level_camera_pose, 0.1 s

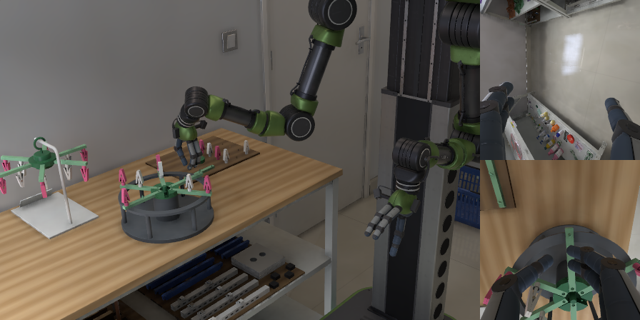R -211 802 1785, 1 100 0, 71 -1 -71, 19, tips 0 -18 145, 12 18 147, -12 18 147. L 326 831 1300, -50 71 -50, 51 71 49, 126, tips 0 75 145, 12 -74 147, -12 -74 147. Base. Camera 955, -2 41 91, 100 5 0
R447701696501600500571499429019t500500500i500500500m500500500 L582708575450571450551571549126t500500500i500500500m500500500 B500500500

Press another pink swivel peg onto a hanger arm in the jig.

R448699716502600498571497429019t500501500m500499500
